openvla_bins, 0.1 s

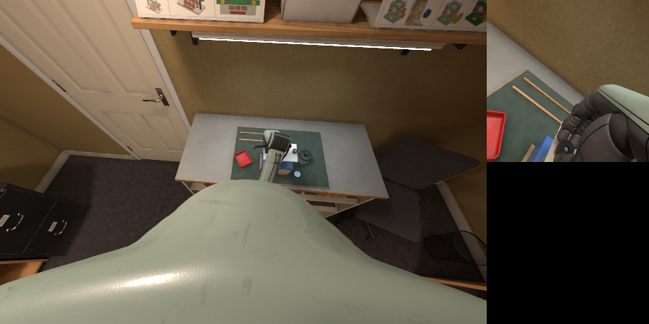R 128 -75 879, 1 47 88, 8 -88 47, 16, tips 20 39 148, 30 73 149, 8 75 150, -13 50 71. Camera 915, 0 -48 -88

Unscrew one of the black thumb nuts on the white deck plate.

128 128 128 127 114 104 4 128 128 128 128 128 128 128 128 128 128 128 128
